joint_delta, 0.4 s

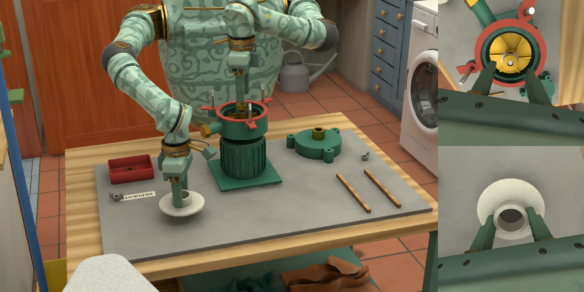R joints 100 26 -108 52 -105 90 -68, 646 -256 68, 1 1 -100, 92 -39 0, 50. L joints 98 -3 -65 75 142 -149 -160, 489 -53 252, -1 0 -100, -89 45 1, 48. Torso joints 273. Base. Camera 1910 -436 836, -87 19 -45, 24 97 -4

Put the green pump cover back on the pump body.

R630524490599501614514490 L628660379650569671865505 B500500500
